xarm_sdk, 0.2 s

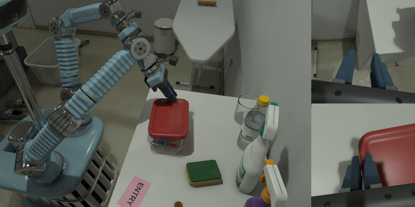R 593 2 99, 56 2 -83, 9 -99 4, 11. L 432 239 130, 68 -18 -71, -26 -97 0, 31. Camera 667 -674 672, -15 73 -67, 98 20 1
right.set_servo_cartesian([593.4, 2.1, 99.1, 177.1, -33.9, 7.0])
right.set_gripper_position(99)
left.set_servo_cartesian([432.3, 239.4, 129.5, 179.9, -44.9, -15.0])
left.set_gripper_position(281)

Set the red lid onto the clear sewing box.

right.set_servo_cartesian([597.3, -6.1, 97.6, 176.4, -33.9, 2.8])
right.set_gripper_position(63)
left.set_servo_cartesian([432.2, 239.2, 129.6, 179.9, -44.9, -15.0])
